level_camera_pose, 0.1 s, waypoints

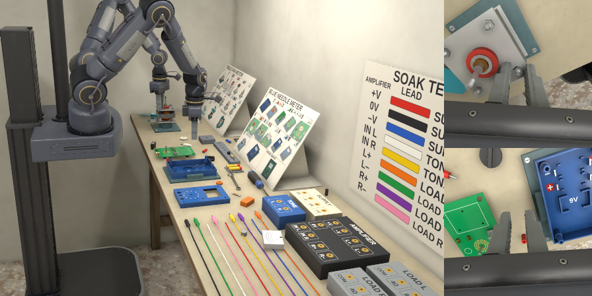R -86 531 1626, 0 100 0, 8 0 -100, 16. L -266 531 2031, 0 100 0, -30 0 -95, 16. Base. Camera 646, 1 34 94, 100 -3 0
R478633657500600500508500400016 L433633758500600500470500405016 B500500500

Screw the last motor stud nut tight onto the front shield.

R478633657500600500507500400016 L433633758500600500506500400016 B500499500
